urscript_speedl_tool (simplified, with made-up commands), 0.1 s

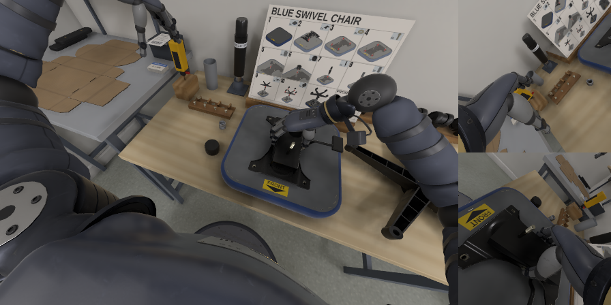R 190 392 291, 5 100 3, -95 4 30, 72, tips 15 5 125, 21 92 126, 4 91 126, -13 87 122, -28 88 110. L -196 197 499, 0 100 0, -65 0 -76, 96, tips 15 12 123, 21 -106 124, 4 -106 125, -13 -107 122, -28 -104 102. Base. Head 21 57. Camera 472, 0 84 55, 100 0 0

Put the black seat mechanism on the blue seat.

right: speedl(in_tool([0.000, 0.000, 0.000, 0.00, 0.00, 0.00]), a=5)
right: rq_move(72)
right: set_thumb([0.000, -0.138, 0.014])
right: set_index([0.000, 0.085, 0.000])
right: set_middle([0.000, 0.049, 0.005])
right: set_ring([0.000, 0.025, 0.000])
right: set_little([0.003, 0.012, 0.001])
left: speedl(in_tool([0.000, 0.000, 0.000, 0.00, 0.00, 0.00]), a=5)
left: rq_move(0)
left: set_thumb([0.000, 0.000, 0.000])
left: set_index([0.000, 0.000, 0.000])
left: set_middle([0.000, 0.000, 0.000])
left: set_ring([0.000, 0.000, 0.000])
left: set_little([0.000, 0.000, 0.000])
set_base([0.000, 0.000, 0.00])
set_head([0.00, 0.00])
